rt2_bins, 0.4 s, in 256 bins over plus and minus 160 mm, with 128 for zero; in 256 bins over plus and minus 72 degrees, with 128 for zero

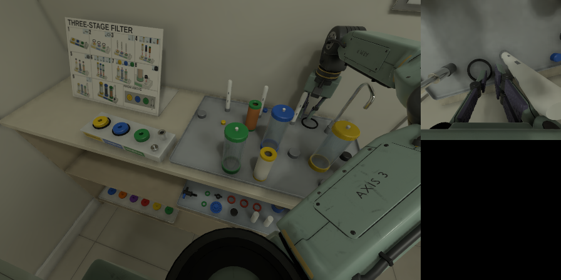R 821 -154 894, 0 0 -100, 31 95 0, 16. Base. Head 18 49. Camera 230 24 1326, 62 20 -75, 31 -95 0

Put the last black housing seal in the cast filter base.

0 129 129 113 128 128 128 221 128 128 128 128 128
